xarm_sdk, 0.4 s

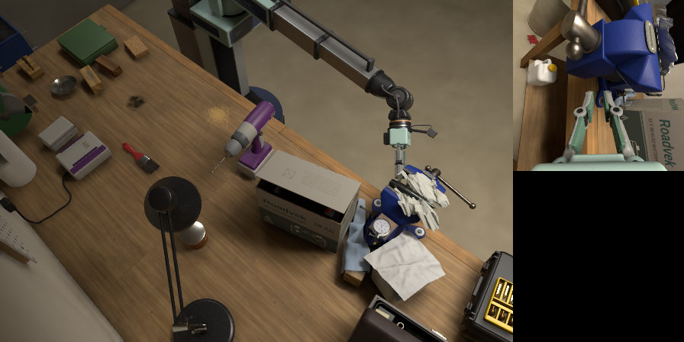R 1038 -246 68, 57 -67 -47, 1 -57 82, 16. Camera 1264 -962 1225, -42 32 -85, 72 69 -9
arm.set_servo_cartesian([1037.9, -246.3, 67.9, 120.0, -18.3, 30.0])
arm.set_gripper_position(142)

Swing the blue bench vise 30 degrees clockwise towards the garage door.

arm.set_servo_cartesian([1000.3, -319.0, 85.0, 113.8, -2.7, 19.7])
